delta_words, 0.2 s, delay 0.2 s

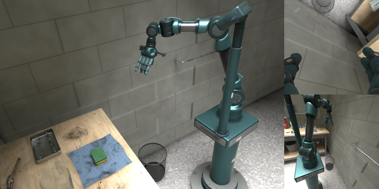R -12 657 1300, -19 98 4, -43 -5 -90, 113, tips 0 -66 145, 35 102 130, 12 64 147, -12 64 147, -35 102 130. Camera 1826, -4 56 83, 100 7 0

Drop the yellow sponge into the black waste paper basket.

R left 78 down 29 near 87 ccw 11 tipleft 4 open 1t500500500i500501499m500500500r500500500l500501499
